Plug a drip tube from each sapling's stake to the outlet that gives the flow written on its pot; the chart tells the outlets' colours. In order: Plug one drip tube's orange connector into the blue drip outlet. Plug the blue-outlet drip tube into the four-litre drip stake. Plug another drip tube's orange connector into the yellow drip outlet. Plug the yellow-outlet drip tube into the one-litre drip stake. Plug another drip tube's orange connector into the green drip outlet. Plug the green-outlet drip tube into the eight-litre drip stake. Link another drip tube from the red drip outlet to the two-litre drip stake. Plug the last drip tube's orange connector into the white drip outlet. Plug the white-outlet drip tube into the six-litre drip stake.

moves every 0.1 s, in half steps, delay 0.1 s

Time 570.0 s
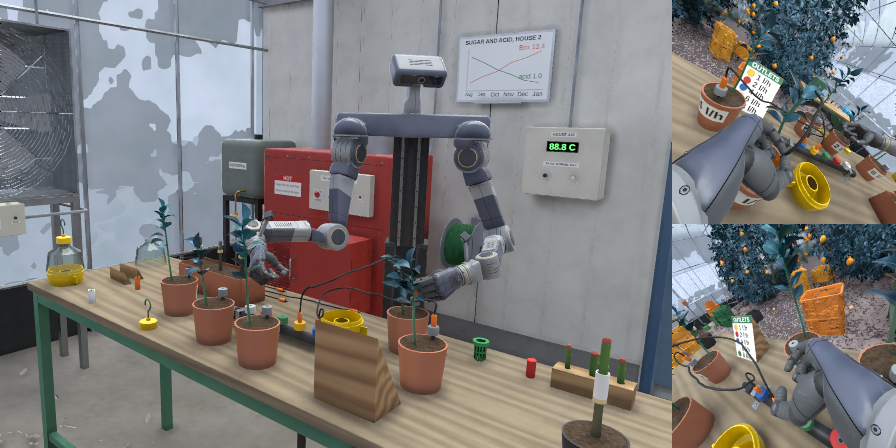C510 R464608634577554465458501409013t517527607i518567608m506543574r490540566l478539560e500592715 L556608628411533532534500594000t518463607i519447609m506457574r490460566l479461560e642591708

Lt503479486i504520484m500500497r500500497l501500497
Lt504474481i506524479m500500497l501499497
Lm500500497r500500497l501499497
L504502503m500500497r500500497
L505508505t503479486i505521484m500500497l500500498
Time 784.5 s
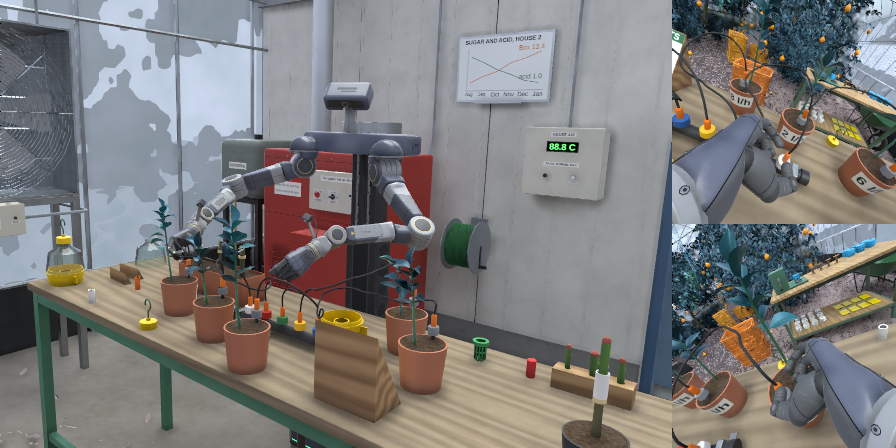C510 R378608698543550425413501450014t517527607i517567607m506544574r490540566l479539559e398564823 L452612669417554514517500599014t517473606i517433608m507456575r490460566l479461560e574586711

L502500500
hold
hold
R493490517t499493500i499507500 L505494505t499507501i499493500
R483480531t498488501i498512501 L508490510t498512502i498488501
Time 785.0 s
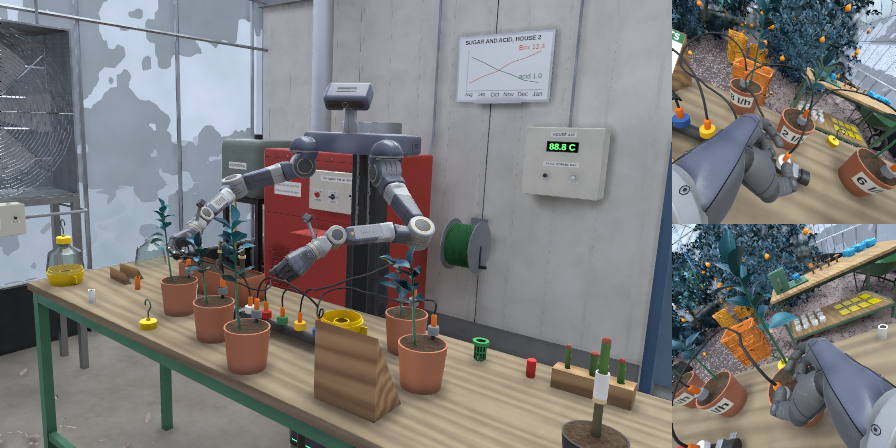C510 R378608698544550425413501450014t517527607i517567608m506544574r490540566l479539560e398563824 L452612669417554514517500599014t517473606i517433608m507456575r490460566l479461560e574586711

R473470542 L514488513
R464466548t499494501 L517486516
R456460554e498494542 L521480518t500502500
R451452560e498490542 L524474521
R455444562e497482544 L531470527
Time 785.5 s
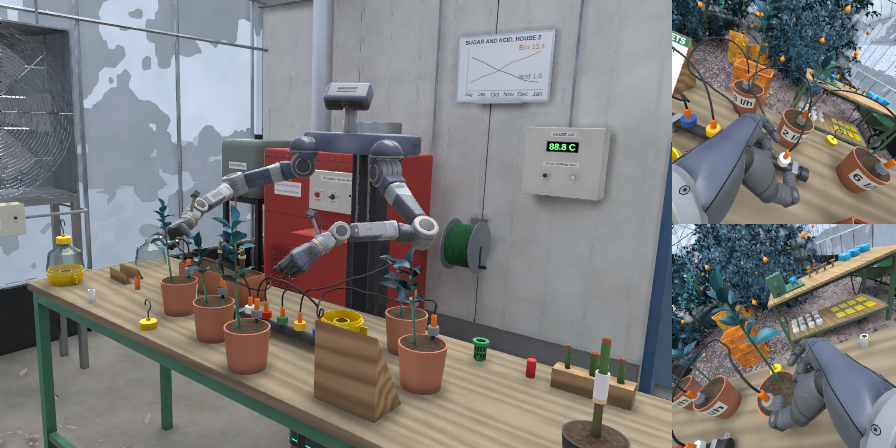C510 R368599711543551425413501450031t515515608i516579608m506544574r490540566l479539560e396560836 L456608672417554514517500599031t516485608i516422609m507456575r490460566l479461560e580586713

R465440560e497476544 L534466531
R491444553e497468544 L536466532e535480507
R512450543e499464545 L535466528e534478505
R522462533e501466537 L528472522
R522474523e501474525 L521480517
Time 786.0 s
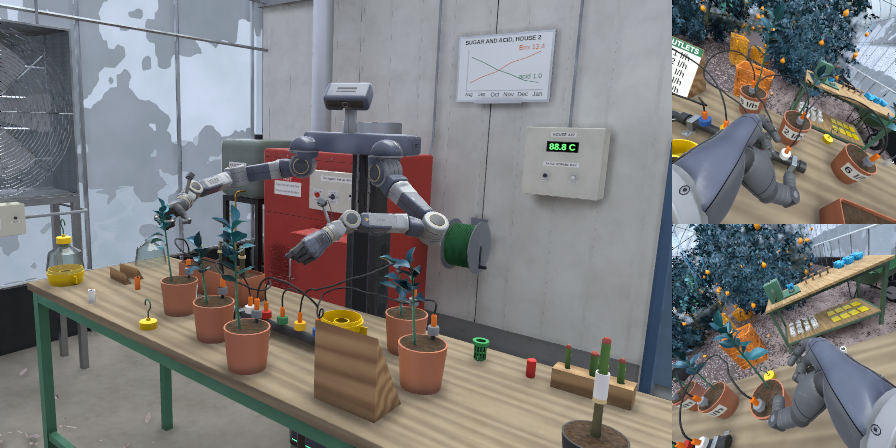C510 R363585725543550425413500450031t516515608i516579608m506544574r490540566l479539560e396551849 L465599680417554514517500599031t516485608i516422609m507456575r490460566l479461560e589582716

R514486511e502488513 L512490511
Re500500500
hold
hold
hold
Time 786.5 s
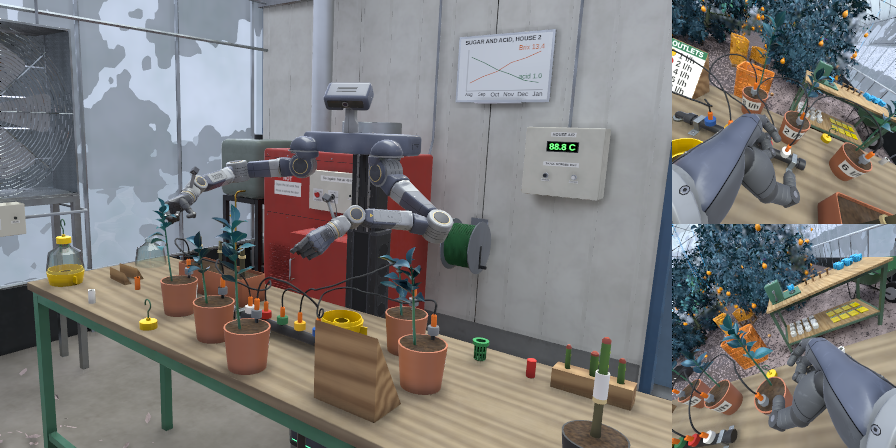C510 R366582727543550425413501450031t516515608i516579608m506544574r490540566l479539560e396550850 L467597681417554514517500599031t516485608i516422609m507456575r490460566l479461560e590581717

hold
hold
hold
hold
hold
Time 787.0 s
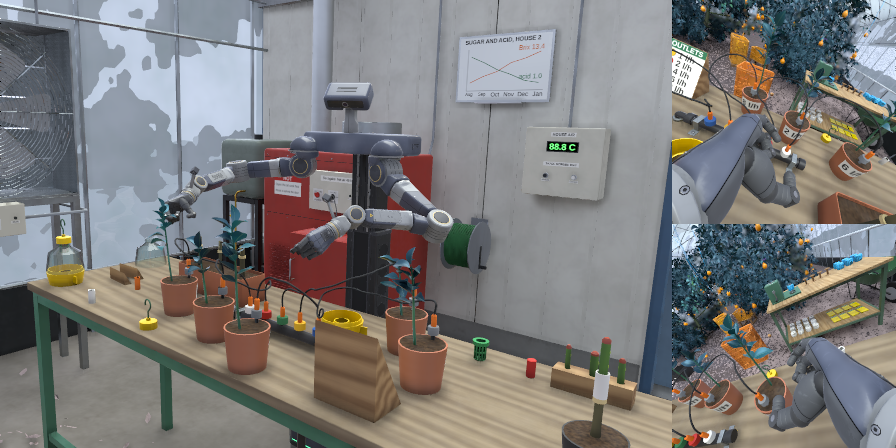C510 R366582727543550425413501450031t516515608i516579608m506544574r490540566l479539560e396550850 L467597681417554514517500599031t516485608i516422609m507456575r490460566l479461560e590581717

hold
hold
hold
hold
hold
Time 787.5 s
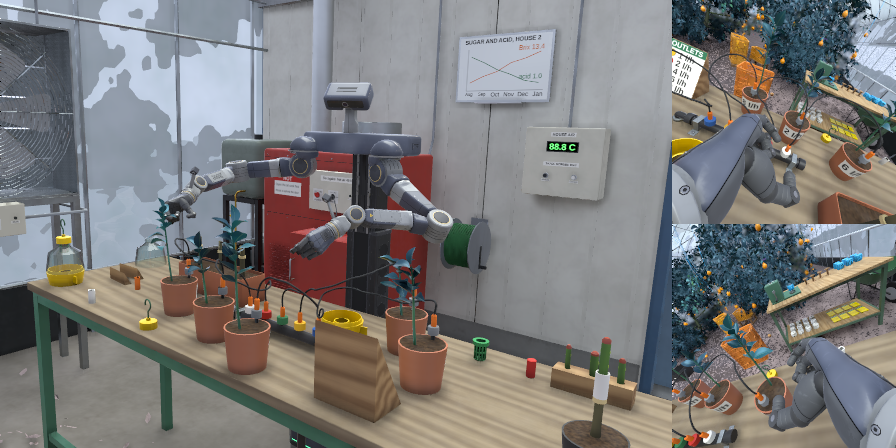C510 R366582727543550425413501450031t516515608i516579608m506544574r490540566l479539560e396550850 L467597681417554514517500599031t516485608i516422609m507456575r490460566l479461560e590581717

done
